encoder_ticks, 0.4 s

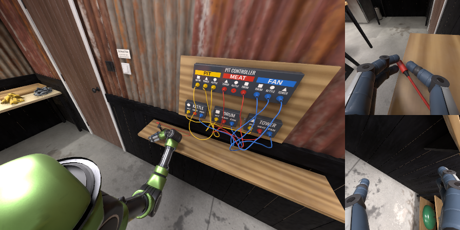R joints 6 -40 132 18 -63 27, 383 -244 737, 85 -24 -47, 23 -63 74, 126, tips 0 -75 146, 12 74 147, -12 74 147. L joints 6 21 91 -49 -73 153, 595 473 876, -24 85 -47, 97 18 -17, 12, tips 0 16 146, 12 -14 147, -12 -14 147. Torso joints 491. Base. Head 27 34. Camera 111 41 1515, 73 38 -57, 46 -89 0
2118,1588,3550,2250,1332,2358,126,0,-75,146,12,74,147,-12,74,147,2113,2290,3088,1496,1216,3789,12,0,16,146,12,-14,147,-12,-14,147,491,0,0,2048,2360,2439

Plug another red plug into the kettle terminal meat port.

2118,1588,3550,2250,1332,2359,126,0,-75,146,12,74,147,-12,74,147,2110,2268,3103,1471,1254,3822,12,0,15,146,12,-14,147,-12,-14,147,491,0,0,2048,2360,2439
